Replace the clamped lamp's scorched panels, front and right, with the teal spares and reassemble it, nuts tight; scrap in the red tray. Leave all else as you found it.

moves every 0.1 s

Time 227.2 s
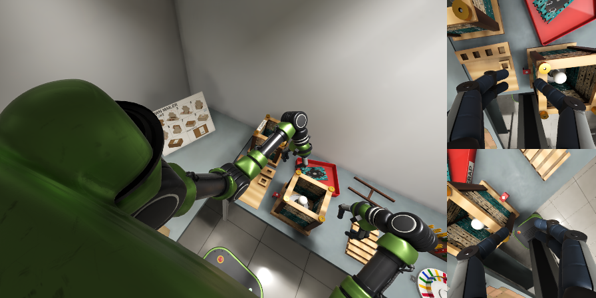C555 R614680294500600500530500404042t500471645i512529647m488529647e561653220 L578681363500600500570500428042t500530646i512471647m488471646e502638317

R510496492 L479494512500476500500
L485496508500483500500
hold
L496499501
L498499500501499500500
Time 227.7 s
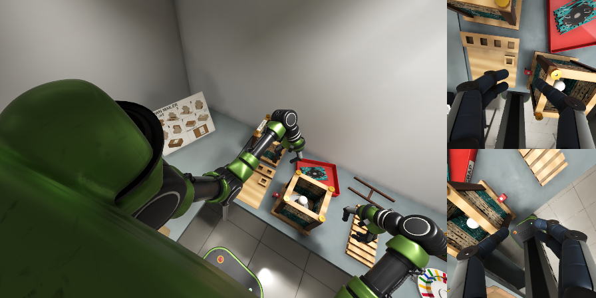C555 R618679292500600500538500407042t500471645i512529647m488529647e564653221 L571679368500600499587499451042t500530646i512471647m488471646e498641315

R499500499500499500500
hold
hold
hold
hold
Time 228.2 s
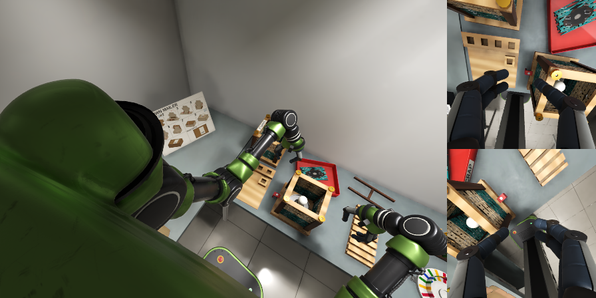C555 R618679292500600500538500408042t500471645i512529647m488529647e564653221 L571679368500600500587500451042t500530646i512471647m488471646e497642315

hold
hold
hold
hold
hold
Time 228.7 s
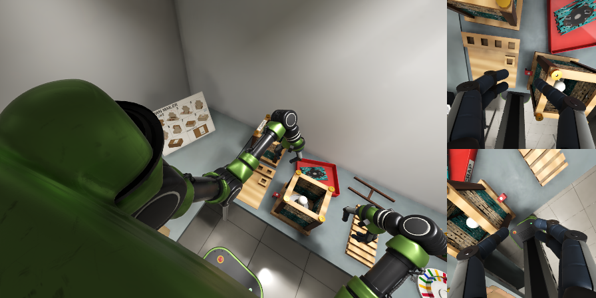C555 R618679292500600500538500408042t500471645i512529647m488529647e564653221 L571679368500600500587500451042t500530646i512471647m488471646e497642315

done
